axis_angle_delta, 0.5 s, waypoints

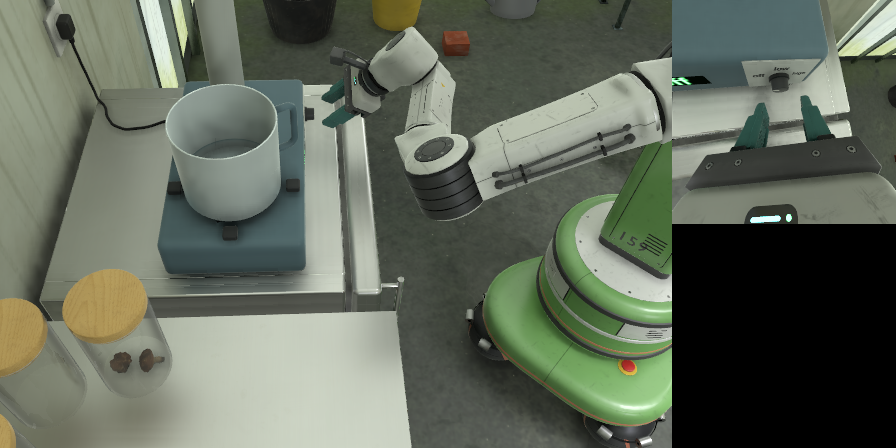R 422 -591 910, 25 -60 -76, -67 -67 31, 46. Camera 1132 72 1762, -46 -42 -78, -68 73 1

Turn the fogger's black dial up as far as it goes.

position: 1.9 -2.3 -0.9; gripper: 4.2
